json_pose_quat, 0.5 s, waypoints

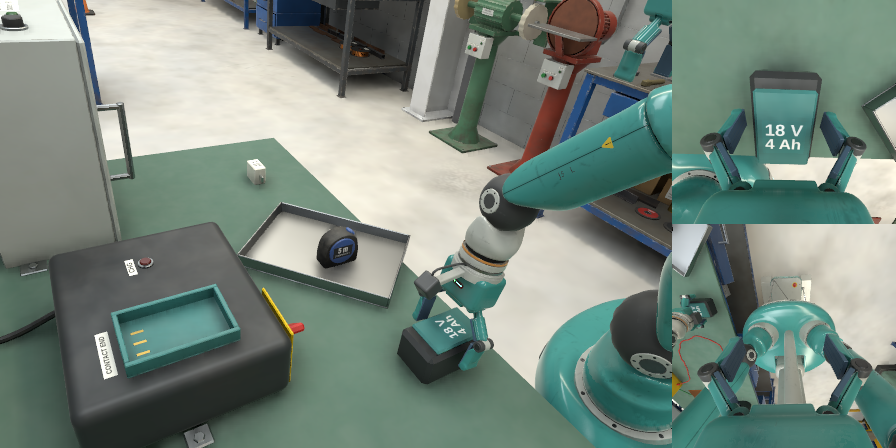R 303 17 382, 0 0 -100, 0 -100 0, 96. L 238 377 38, -1 19 -98, 100 0 -1, 92. Camera -67 799 548, 69 -47 -56, -50 -86 10
{"right": {"position": [0.303, 0.017, 0.382], "rotation": [0.000, -1.000, 0.001, 0.001], "gripper": 0.096}, "left": {"position": [0.238, 0.377, 0.038], "rotation": [0.070, -0.705, -0.703, -0.066], "gripper": 0.092}}

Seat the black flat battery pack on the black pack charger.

{"right": {"position": [0.303, 0.016, 0.382]}, "left": {"position": [0.237, 0.378, 0.036], "rotation": [0.070, -0.705, -0.702, -0.067], "gripper": 0.055}}
